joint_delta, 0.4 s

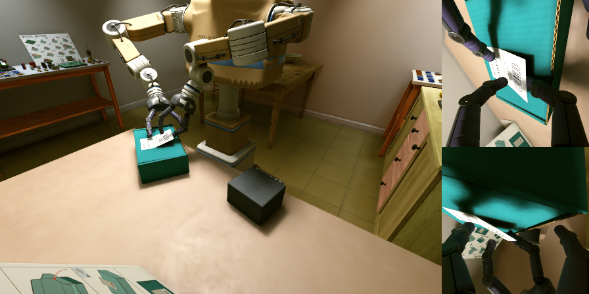R joints 81 30 -120 111 -6 -21 -20, 387 -11 89, 31 71 -63, -95 28 -15, 120, tips 0 -69 146, 0 68 147. L joints 85 4 -103 108 -75 -48 159, 419 29 107, 59 -19 -78, -64 47 -60, 21, tips 0 19 145, 0 -19 147. Torso joints 546. Base. Camera 819 564 465, -67 -50 -54, -61 80 2

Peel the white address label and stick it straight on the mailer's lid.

R472478501459516506484501t500500500i500500500 L500500500499501500499501t500501501i500500500 B500500500
